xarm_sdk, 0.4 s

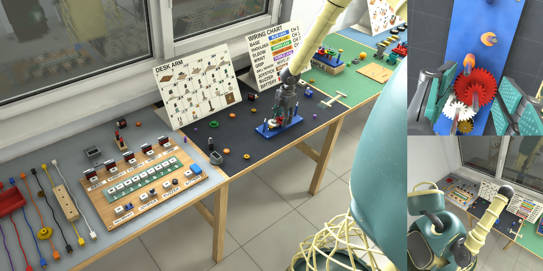R 652 -22 53, 0 0 -100, -99 -13 0, 57. Base. Camera -286 824 1017, 68 -32 -66, -43 -90 0
arm.set_servo_cartesian([651.6, -21.8, 53.2, -179.9, 0.0, -82.8])
arm.set_gripper_position(434)
base.move(0.0, 0.0, 0.0)

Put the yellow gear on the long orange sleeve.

arm.set_servo_cartesian([653.2, -22.1, 104.2, -179.9, 0.0, -82.6])
arm.set_gripper_position(466)
